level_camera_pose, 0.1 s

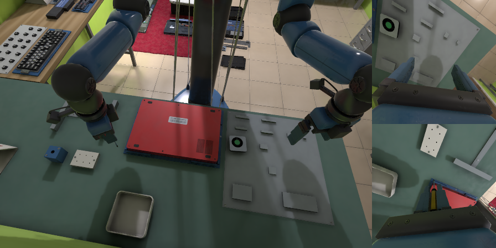R -216 517 269, 0 100 0, -43 0 90, 18. L 366 498 259, 0 100 0, 99 0 14, 94. Base. Camera 633, 1 86 52, 100 -2 0
R446629317500600500457500590018 L591624315500600500599500514094 B500500500

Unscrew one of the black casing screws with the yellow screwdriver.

R443629316500600500488500599000
